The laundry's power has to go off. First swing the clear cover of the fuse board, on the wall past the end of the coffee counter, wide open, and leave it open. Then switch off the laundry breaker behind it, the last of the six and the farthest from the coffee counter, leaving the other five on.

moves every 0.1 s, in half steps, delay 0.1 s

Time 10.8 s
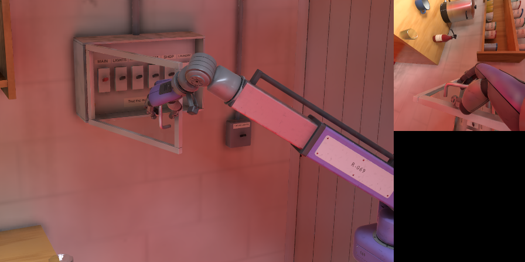C518 R482624674509572569401500513033t515528621i520579622m504572622r488569620l473578607e526599643

hold
Ri500496500l500498501
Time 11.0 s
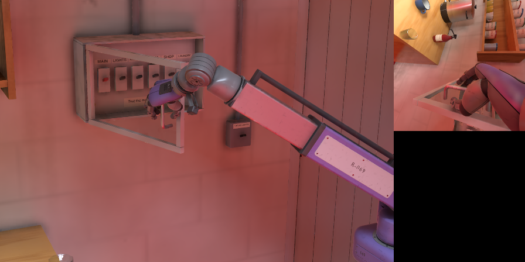C518 R482624675509572569401500513033t515526622i521576623m504571623r488570620l473579607e526599643

R502500504i500497500l500497500
R501500506i500497500l500497500
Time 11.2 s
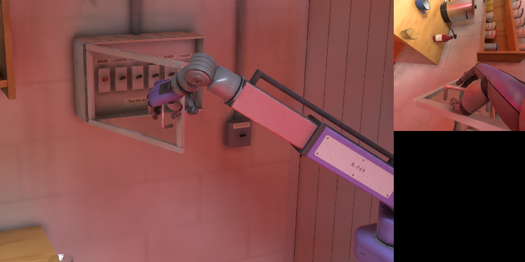C518 R481624675509572569401500513032t515525622i521574623m504570623r488570620l473577607e526599643

Ri500497500l500497500
R502498502l500498501
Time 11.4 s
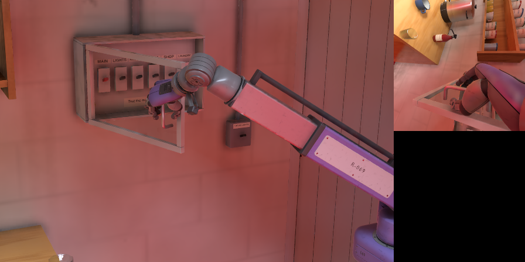C518 R481625675509572569401500513031t515525622i521572623m504570623r488570620l473575607e526599643

Rl500498501
hold
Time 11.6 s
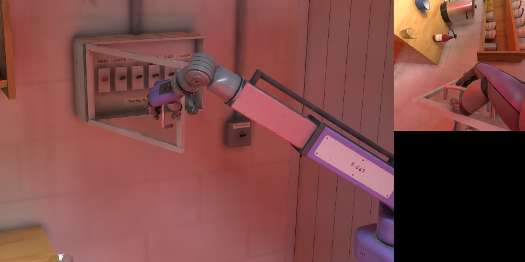C518 R481624675509572569401500513030t515525622i521571623m504570623r488570620l473574608e526599643

R502498500
R501496490
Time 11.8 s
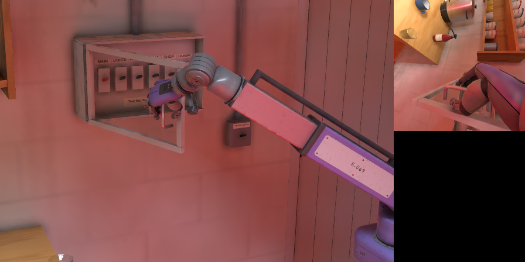C518 R482624675509572569401500513030t515525622i521570623m504570623r488570620l473573608e526599643

R498494474
R494492451
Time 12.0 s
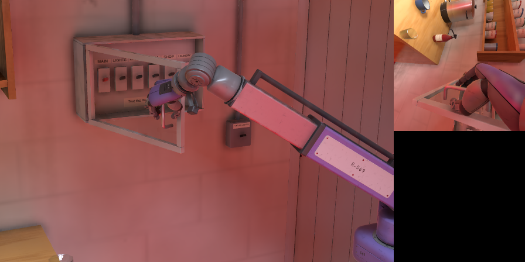C518 R481624674509572569401500513030t515525622i521570623m504570623r488570620l473573608e526599641

R492490433
R505486428498500502500
